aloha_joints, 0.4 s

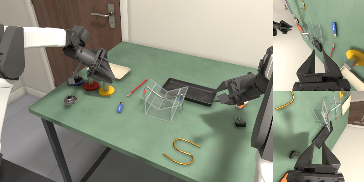R joints -4 30 77 43 54 49, 541 -205 996, 44 56 -70, 50 50 71, 24. L joints -2 38 72 43 35 17, 532 171 977, 29 -81 -51, 7 55 -83, 24. Camera -69 -194 1425, 74 32 -59, 39 -92 -1
[-0.039, 0.660, 1.265, 0.755, 0.612, 0.293, 0.32, -0.067, 0.517, 1.344, 0.758, 0.944, 0.860, 0.32]

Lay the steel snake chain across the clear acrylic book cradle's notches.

done
